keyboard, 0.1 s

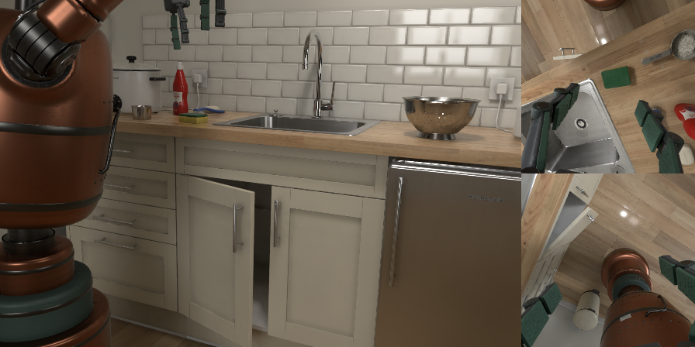R -138 -101 1412, 0 100 0, 37 0 -93, 138. L -295 -83 1833, 15 98 -15, -45 21 87, 88. Camera 1124, 0 22 98, 100 -2 0

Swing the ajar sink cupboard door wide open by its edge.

R> s1 L> d1 f15 w1 k2 q2 l3 x40
